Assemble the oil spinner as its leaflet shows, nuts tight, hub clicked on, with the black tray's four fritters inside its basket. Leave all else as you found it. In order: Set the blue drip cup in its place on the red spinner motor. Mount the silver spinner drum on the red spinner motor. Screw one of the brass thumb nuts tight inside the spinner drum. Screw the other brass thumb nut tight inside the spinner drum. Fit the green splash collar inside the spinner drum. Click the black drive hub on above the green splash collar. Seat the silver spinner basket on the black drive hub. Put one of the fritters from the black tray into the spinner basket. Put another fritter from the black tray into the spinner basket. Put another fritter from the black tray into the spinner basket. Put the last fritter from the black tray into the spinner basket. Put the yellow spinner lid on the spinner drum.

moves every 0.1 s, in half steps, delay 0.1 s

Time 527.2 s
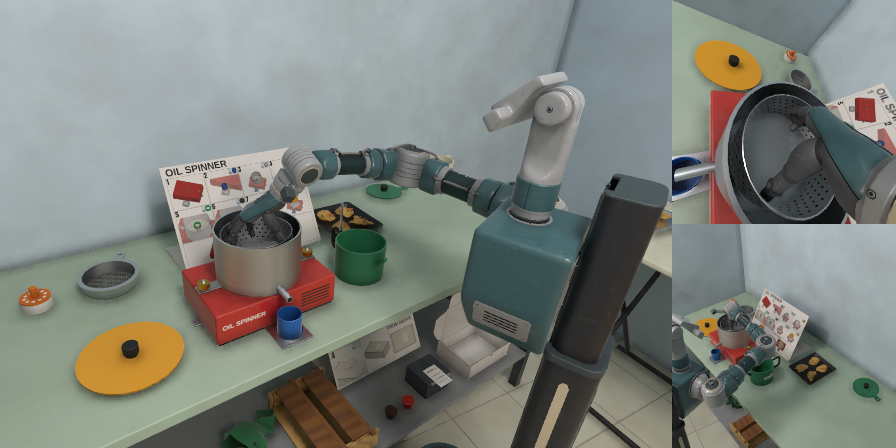C527 R467635479505600498400505504096t515483621i523623616m504599625r485622615l472570609e557598526

Rt504502501
Rt502503501
hold
hold
hold
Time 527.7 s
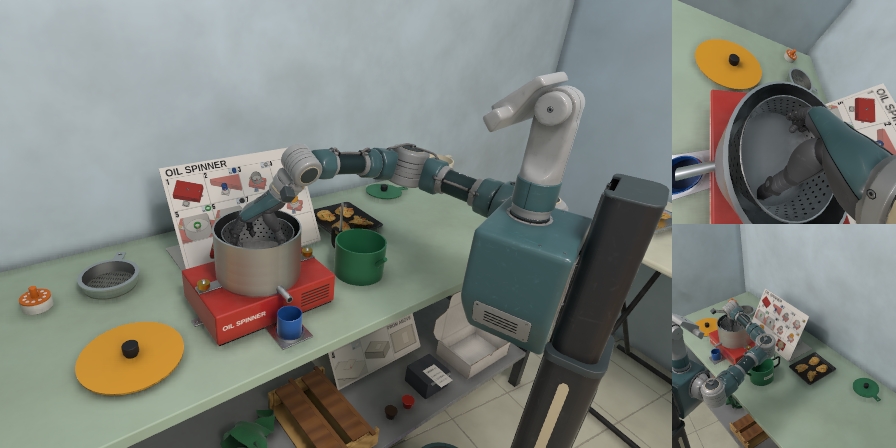C527 R467635479506600498400506504096t520485622i522614620m504596625r487607621l472570609e557598525

hold
hold
hold
R502484498
R502468498
R500446498
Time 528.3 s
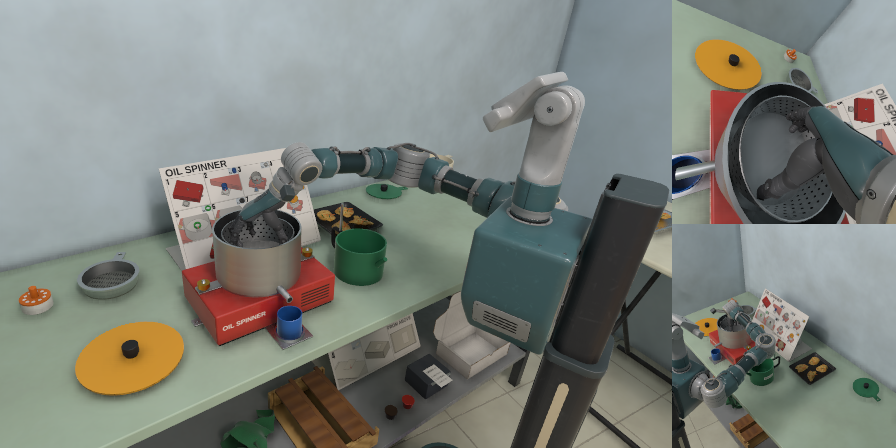C527 R467633479506600498400506504096t520484622i522614620m504596625r487607621l472570609e557597525

R500434500
R506418510500510502500
R517414523502522502500
R534428551502534500500e531448519
R549452574502538500500e544464536
